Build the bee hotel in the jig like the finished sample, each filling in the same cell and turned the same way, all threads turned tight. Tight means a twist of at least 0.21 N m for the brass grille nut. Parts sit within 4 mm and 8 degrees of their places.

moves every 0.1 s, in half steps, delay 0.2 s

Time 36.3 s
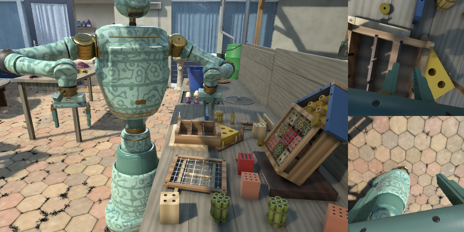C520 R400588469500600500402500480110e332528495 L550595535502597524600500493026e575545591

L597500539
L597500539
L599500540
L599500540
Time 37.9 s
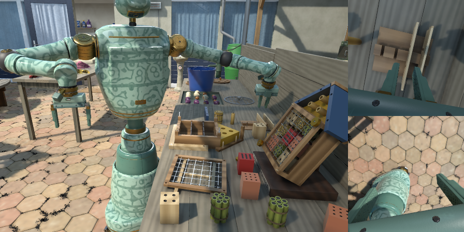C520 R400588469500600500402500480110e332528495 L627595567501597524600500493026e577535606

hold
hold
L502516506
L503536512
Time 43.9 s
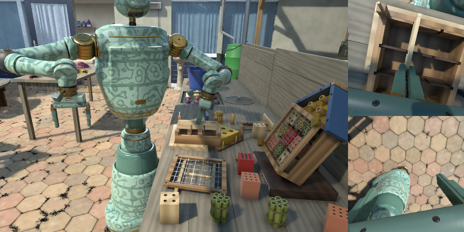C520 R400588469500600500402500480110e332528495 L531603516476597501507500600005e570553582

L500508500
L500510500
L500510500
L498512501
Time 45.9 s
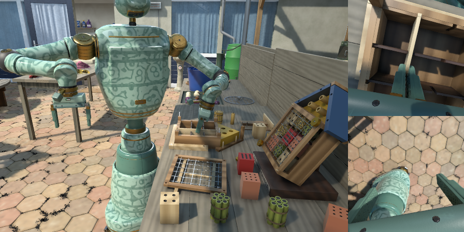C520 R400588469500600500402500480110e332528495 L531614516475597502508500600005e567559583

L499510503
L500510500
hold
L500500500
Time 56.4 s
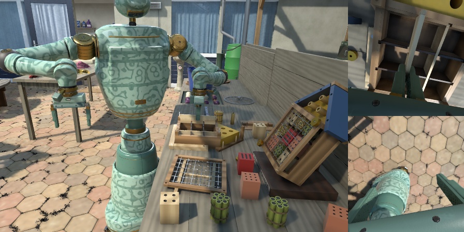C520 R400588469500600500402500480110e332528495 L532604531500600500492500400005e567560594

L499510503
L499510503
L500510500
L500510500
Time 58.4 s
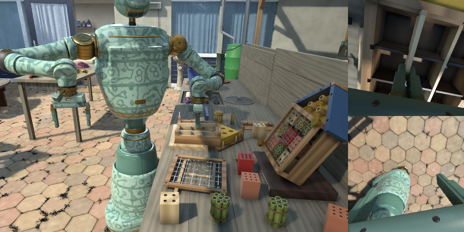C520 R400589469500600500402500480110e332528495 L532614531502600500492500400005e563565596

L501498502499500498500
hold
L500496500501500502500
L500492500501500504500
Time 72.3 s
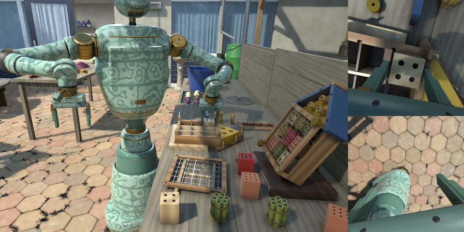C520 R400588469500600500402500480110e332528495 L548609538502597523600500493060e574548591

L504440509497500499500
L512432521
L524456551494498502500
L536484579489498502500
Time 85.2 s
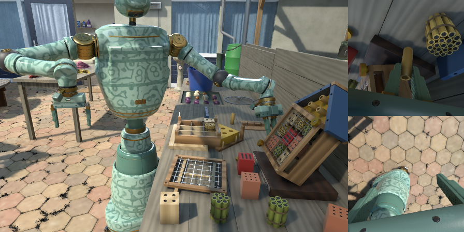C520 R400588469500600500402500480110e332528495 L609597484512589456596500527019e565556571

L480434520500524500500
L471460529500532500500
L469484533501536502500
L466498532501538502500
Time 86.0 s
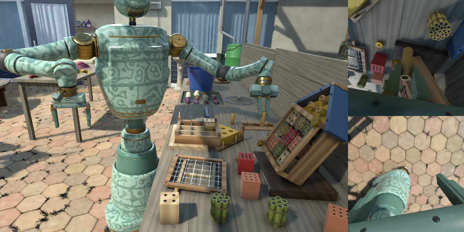C520 R400588469500600500402500480110e332528495 L598582495494589455599500485019e571552582

L467500534501536502500
L467500534501536502500
L467500534500538500500
L468500535500538500500
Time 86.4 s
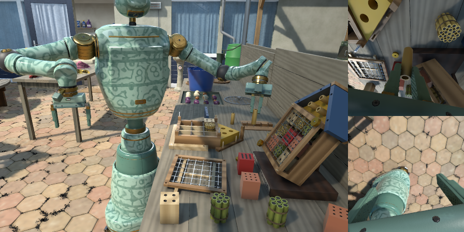C520 R400588469500600500402500480110e332528495 L591582501481589459591500459019e571553588

L468500535501536502500
L468498535501536502500
L468498535500538500500
L468500535500538500500
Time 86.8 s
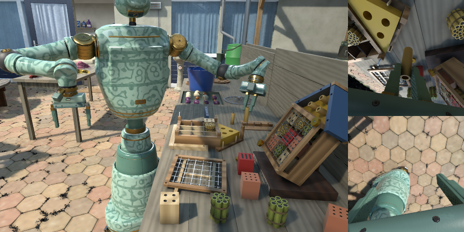C520 R400588469500600500402500480110e332528495 L584582509471589465576500435019e572551592

L468500535501536502500
L468504535501534502500e499502513
L470512534500534500500
L477532527500528500500
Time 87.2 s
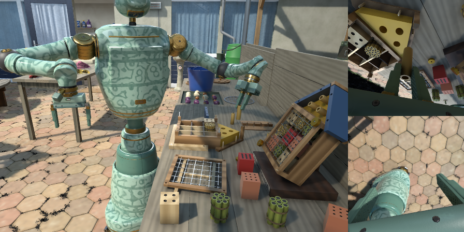C520 R400588469500600500402500480110e332528495 L577582516463589475556500417019e572551596

L487550516500518500500
L494554509501508502500
L498546504
L498530501
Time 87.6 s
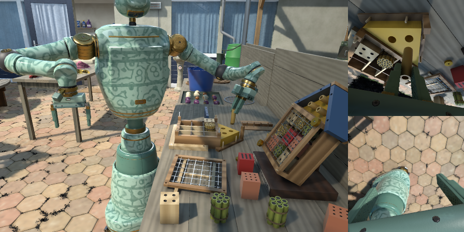C520 R400588469500600500402500480110e332528495 L573592520459589481543500410019e570555598

L500512500
hold
hold
hold
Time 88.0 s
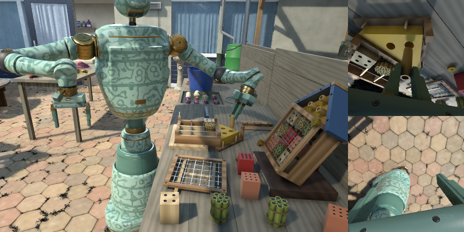C520 R400588469500600500402500480110e332528495 L573596520459589481543500410019e569557597

L497500499499500498500
L496504498498500497500
L496514498
L497522499
L498524501
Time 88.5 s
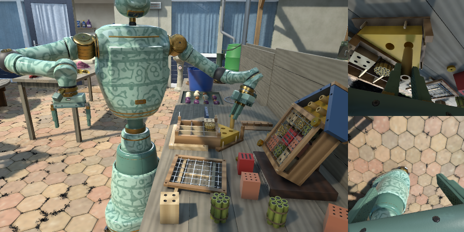C520 R400588469500600500402500480110e332528495 L573597520460590480543499410019e568558598

L498520501
L501524502
L501530502502500499500e487520494
L500534500
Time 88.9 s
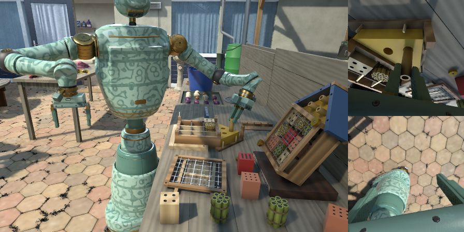C520 R400588469500600500402500480110e332528495 L573602520460589480543499410019e566561597

L498534501
L498526501
L500516500
L500508500
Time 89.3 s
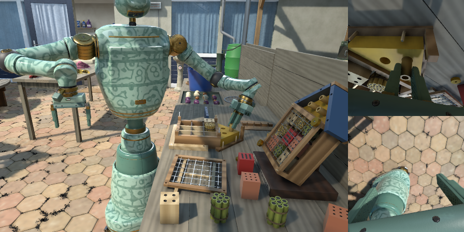C520 R400588469500600500402500480110e332528495 L573609520460590481543500410019e563565596

hold
hold
L500502500500500500510
hold
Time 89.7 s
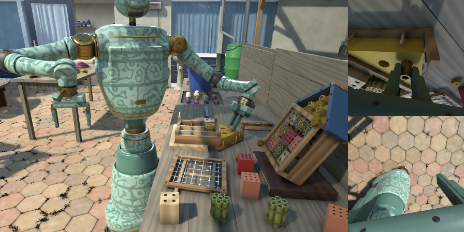C520 R400588469500600500402500480110e332528495 L573610520461590481543499410019e563565596

L500500500
hold
L501488502
L501468502
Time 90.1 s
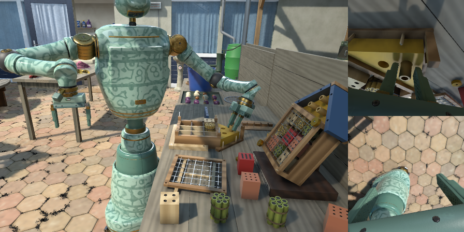C520 R400588469500600500402500480110e332528495 L573611520460590481543499410029e563565596

L499444503
L501426504500502500500
L505434518501510497500
L509460542503522491500e517468522
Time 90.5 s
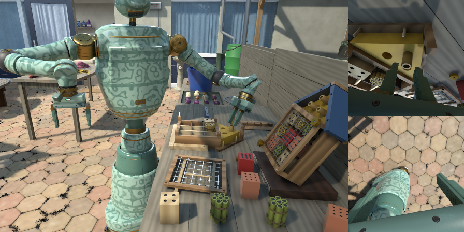C520 R400588469500600500402500480110e332528495 L573600520461590481543499410029e567559598

L514486561504532488500
L516498564504534488500
L517502563504534488515
L517502563503534486500
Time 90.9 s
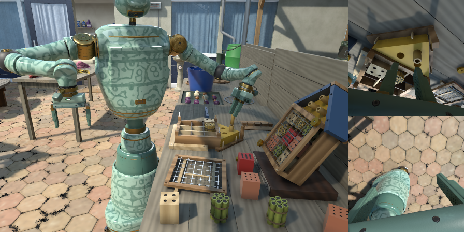C520 R400588469500600500402500480110e332528495 L576595531465593490524499403029e570553604

L516500564502532484500
L516500564502532484500e495488544
L517500563500534486500e490496543
L519502562500534486500e485500543
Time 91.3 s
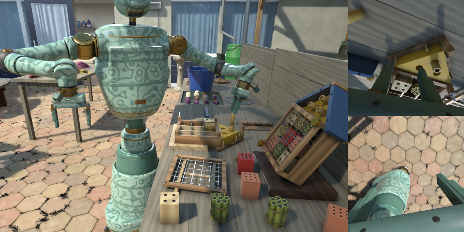C520 R400588469500600500402500480110e332528495 L579595546476597500496499400044e570549614

L519500562500532486500e479506545
L516500561498532487500
L515502559496534486500
L517502558496534486500
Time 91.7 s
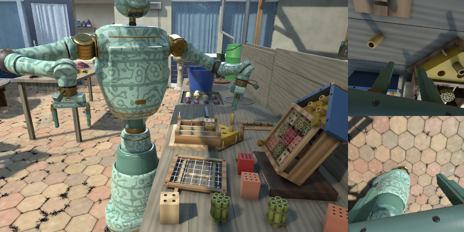C520 R400588469500600500402500480110e332528495 L583595558486599503474499403044e565551624

L519500557496532486500
L517500556495530489500
L512502547496524491500e459524529
L508502533497518492500e472512523
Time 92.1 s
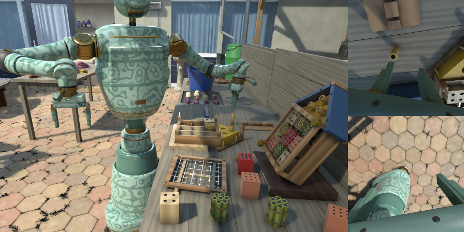C520 R400588469500600500402500480110e332528495 L586595570496600501451499413044e556558632

L506500520499512496500e484504513
Le494502506
L501500502500500500500
hold
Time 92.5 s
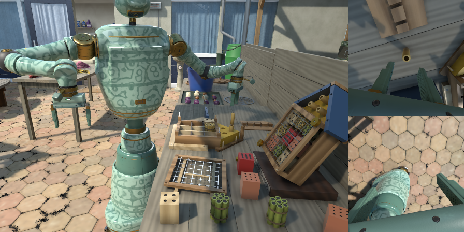C520 R400588469500600500402500480110e332528495 L588595575500600500443500418044e551559635

hold
L499522498
L499546498
L499564498
L499568498
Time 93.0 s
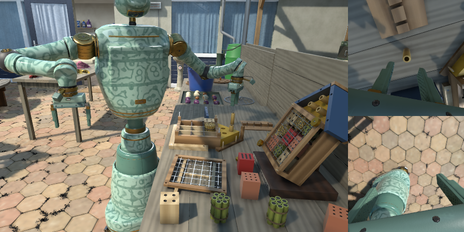C520 R400588469500600500402500480110e332528495 L588599575499600500443500418044e549563634

L499560498
L499542498e470538479
L497522499
L498506501
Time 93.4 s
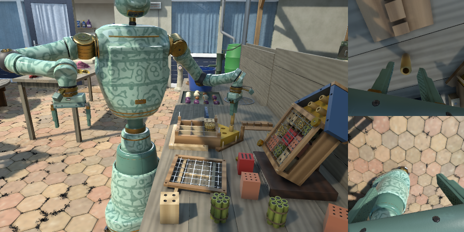C520 R400588469500600500402500480110e332528495 L588612574499600500444500417044e542573629

hold
hold
L500500500499500498470
L500496500
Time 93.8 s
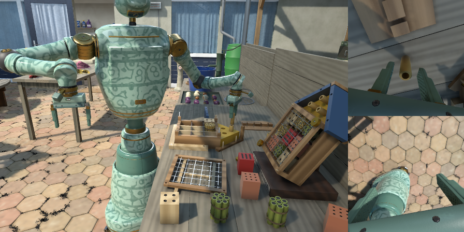C520 R400588469500600500402500480110e332528495 L588614574500600500443500418044e541574628

L500482500
L501464502500502500492
L501442502
L500424500
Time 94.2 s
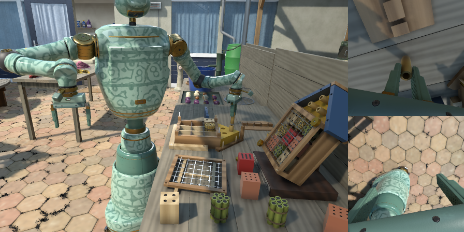C520 R400588469500600500402500480110e332528495 L588610574500600500443500418019e543572630

L502408499e554426527
L497402492501498502500e556420520
L488416467
L475436437
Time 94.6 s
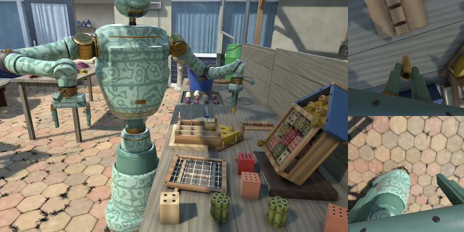C520 R400588469500600500402500480110e332528495 L587589573501600500443500418019e554557635

L465464415
L463488407
L468498418
L472498432
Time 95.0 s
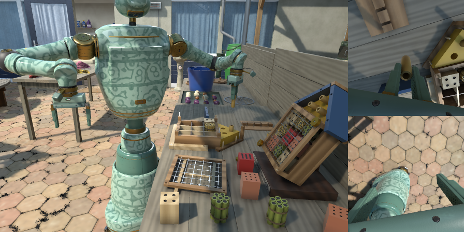C520 R400588469500600500402500480110e332528495 L581583557500600501443501418019e568542627

L474500438497502502500
L478500445e528452455
L485500452497500499500e517484460
L486498457
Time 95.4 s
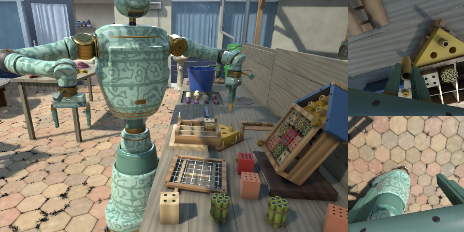C520 R400588469500600500402500480110e332528495 L576583545500600501443501418019e575531617

L483500456
L483500456
L476500439
L467498417
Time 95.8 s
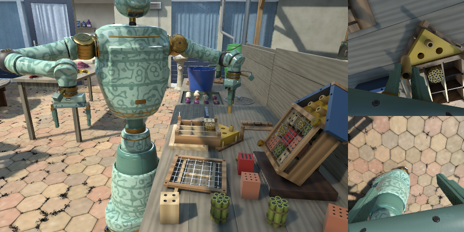C520 R400588469500600500402500480110e332528495 L573583536500600500443500418019e576538607

L462506410
L465520415
L476536442
L486550468
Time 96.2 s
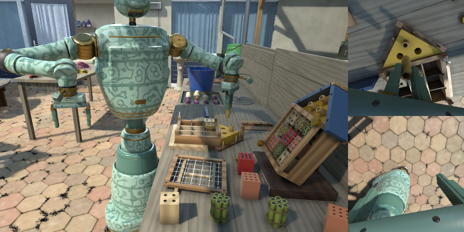C520 R400588469500600500402500480110e332528495 L566585518500600501444500417019e574548587

L493552490e477544494
L497542499
L498526501
hold
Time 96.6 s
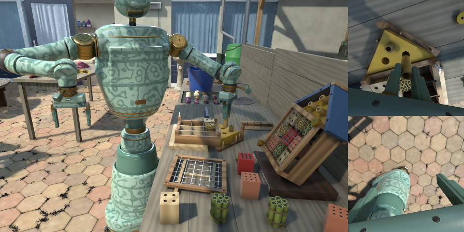C520 R400588469500600500402500480110e332528495 L564595513500600500444500417019e569556584

hold
hold
hold
L499502503
L499506503499500498500
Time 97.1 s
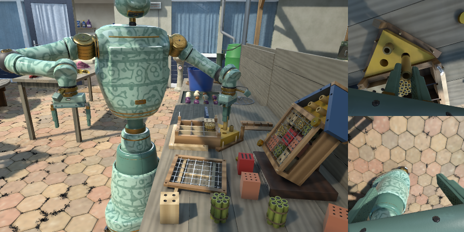C520 R400588469500600500402500480110e332528495 L564597513500600500443500418019e569557584

L499514503
L498520501
L498522501
L500522500
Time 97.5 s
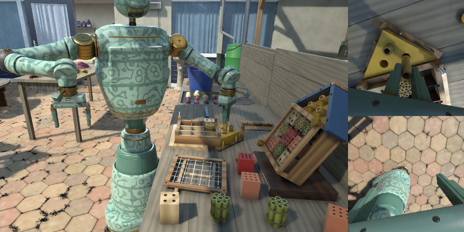C520 R400588469500600500402500480110e332528495 L563600514501600500443500418019e568558585

L500524500
L501530502
L498534501
L498534501
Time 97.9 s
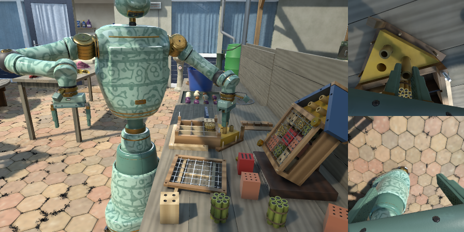C520 R400588469500600500402500480110e332528495 L564605514501600500443500418019e566561585

L500528500
L500518500
hold
hold
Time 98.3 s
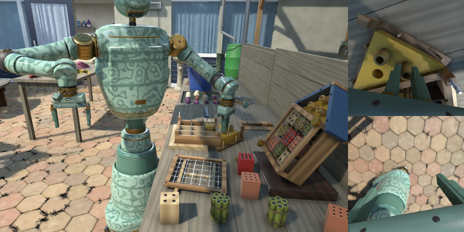C520 R400588469500600500402500480110e332528495 L563611513501600500443500418019e563564586

hold
L501502502500500500510
hold
hold
hold
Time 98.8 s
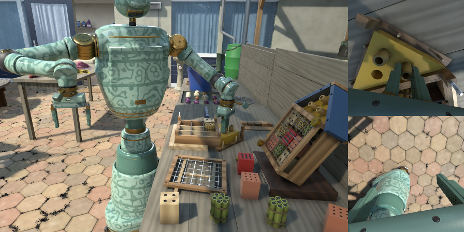C520 R400588469500600500402500480110e332528495 L564612514501600499443500418029e563565586

L498488501e499500498
L500468500
L503446501
L507428503
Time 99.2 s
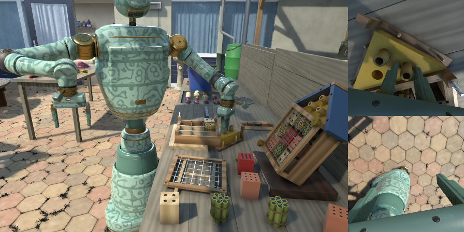C520 R400588469500600500402500480110e332528495 L563610514501600499443500418029e564564586

L530434509498500497500
L566460521493500490500
L594484529488500486500e508490548
L604496534488500486500e503498551
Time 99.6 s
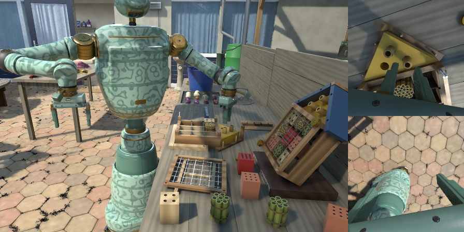C520 R400588469500600500402500480110e332528495 L568597515503600498443500418029e569556589

L606498533489500483503e501496549
L605498532489500483500e501494545
L603498533489500483500
L604500534489500483500
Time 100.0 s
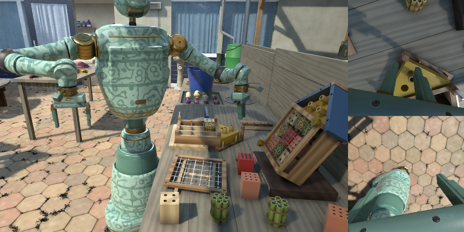C520 R400588469500600500402500480110e332528495 L593595523516598488443499418032e570555599

L606500533489500483500
L606498533488498482500
L602498531488498482500e495502518
L596498530491500482500e497504509
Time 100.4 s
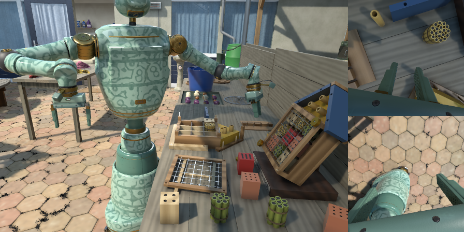C520 R400588469500600500402500480110e332528495 L613595529525595482443499418032e570553606

L581500525493500486500e499502506
L561500520493500490500e499500503
L535498510496500493500
L513500506
